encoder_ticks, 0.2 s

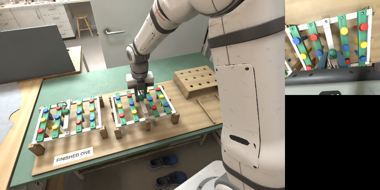R joints -1 25 113 0 43 21, 540 4 142, 0 0 -100, -35 -94 0, 27. Torso joints 543. Base. Camera 104 221 632, 63 -33 -70, -49 -87 -3
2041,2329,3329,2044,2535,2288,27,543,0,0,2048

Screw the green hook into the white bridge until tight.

2042,2329,3327,2045,2538,2641,21,543,0,0,2048
